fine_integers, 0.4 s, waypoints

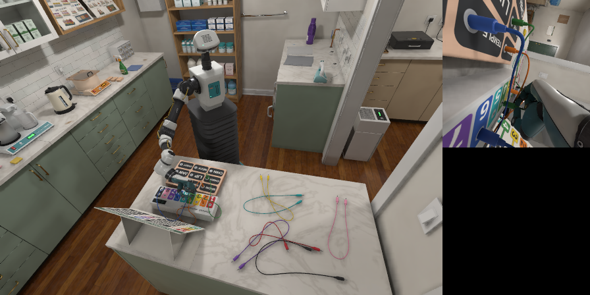R 623 -470 974, 86 -23 -47, 26 97 0, 0, tips 16 39 105, 19 55 109, 7 45 63, -10 43 56, -22 42 51. Base. Camera 1292 -550 1898, -67 30 -68, 48 87 -9
62297,-46986,97413,2700,20406,-1587,0,1551,3913,10482,1852,5465,10931,667,4526,6271,-1034,4271,5606,-2201,4161,5061,0,0,0

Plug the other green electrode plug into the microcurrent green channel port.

62100,-47060,96060,2690,20503,-1615,0,2012,5413,9647,2278,3719,9701,667,4535,6273,-1069,4216,5591,-2144,4121,5080,18,9,1
